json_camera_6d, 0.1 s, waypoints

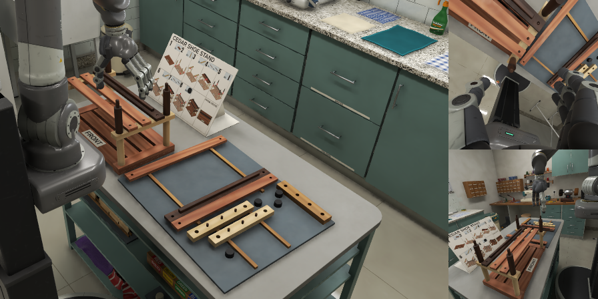R -321 -202 1535, 0 82 57, 97 14 -21, 133, tips 0 -80 176, 30 77 178, 0 76 178, -30 77 178. Base. Camera 1131, 8 -80 -59
{"arm": {"position": [-0.321, -0.202, 1.535], "rotation": [0.254, -0.552, 0.794, 0.967, 0.143, -0.210], "gripper": 0.133, "thumb": [0.000, -0.080, 0.176], "index": [0.030, 0.077, 0.178], "middle": [0.000, 0.076, 0.178], "ring": [-0.030, 0.077, 0.178]}, "base": [0.000, 0.000, 0.000]}

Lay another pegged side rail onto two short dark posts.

{"arm": {"position": [-0.265, -0.168, 1.516], "rotation": [0.335, -0.532, 0.778, 0.942, 0.191, -0.276], "gripper": 0.110, "thumb": [0.000, -0.071, 0.176], "index": [0.030, 0.061, 0.178], "middle": [0.000, 0.060, 0.178], "ring": [-0.030, 0.062, 0.178]}, "base": [0.000, 0.000, 0.000]}
